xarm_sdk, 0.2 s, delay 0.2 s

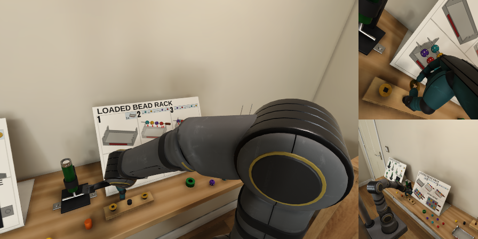R 395 133 59, 1 2 -100, 96 -29 0, 9, tips 15 23 91, 15 53 92, 5 38 53. Base. Camera -19 202 516, 77 -46 -44, -48 -87 7
arm.set_servo_cartesian([395.3, 133.1, 59.4, 179.9, -1.2, 73.0])
arm.set_gripper_position(98)
arm.move_thumb(14.6, 23.4, 90.7)
arm.move_index(14.6, 53.1, 92.3)
arm.move_middle(5.5, 37.5, 52.9)
base.move(0.0, 0.0, 0.0)

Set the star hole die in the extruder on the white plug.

arm.set_servo_cartesian([440.5, 194.3, 118.5, 180.1, -3.4, 72.9])
arm.set_gripper_position(0)
arm.move_thumb(14.6, 26.4, 88.8)
arm.move_index(15.9, 48.0, 89.3)
arm.move_middle(5.5, 37.1, 54.3)
base.move(0.1, -0.2, 0.0)
